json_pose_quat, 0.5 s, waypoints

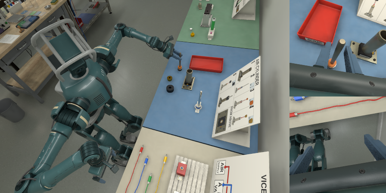R 303 -373 1045, 0 0 -100, 0 -100 0, 110. L 483 451 988, 82 5 -57, 6 -100 0, 30. Base. Camera 630 -493 1844, -28 53 -80, 95 29 -14
{"right": {"position": [0.303, -0.373, 1.045], "rotation": [0.000, 1.000, 0.000, 0.000], "gripper": 0.110}, "left": {"position": [0.483, 0.451, 0.988], "rotation": [0.014, -0.885, -0.028, -0.465], "gripper": 0.030}, "base": [0.000, 0.000, 0.000]}

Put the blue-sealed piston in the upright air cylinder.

{"left": {"position": [0.455, 0.447, 1.008], "rotation": [0.014, -0.885, -0.028, -0.464], "gripper": 0.040}}
